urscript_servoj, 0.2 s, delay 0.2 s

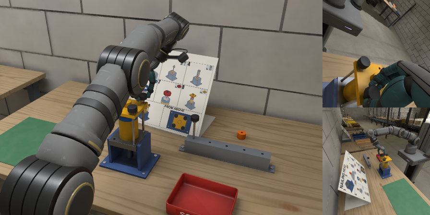R joints 0 58 2 35 26 112 -129, 528 78 227, 0 0 -100, -71 70 0, 20, tips 12 22 104, 20 55 105, 5 55 105. Torso joints 568. Base. Camera -174 -268 605, 82 33 -47, 38 -92 0
servoj([-0.0079, 1.0179, 0.0398, 0.6071, 0.4583, 1.9481, -2.2485])
rq_move(190)
set_thumb([0.012, 0.022, 0.104])
set_index([0.020, 0.055, 0.105])
set_middle([0.005, 0.055, 0.105])
set_torso([0.568])
set_base([0.000, 0.000, 0.0000])

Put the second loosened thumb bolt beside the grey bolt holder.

servoj([0.0167, 0.9193, 0.0383, 0.7099, 0.5094, 1.8780, -2.1250])
rq_move(237)
set_thumb([0.013, 0.035, 0.101])
set_index([0.019, 0.049, 0.104])
set_middle([0.005, 0.049, 0.103])
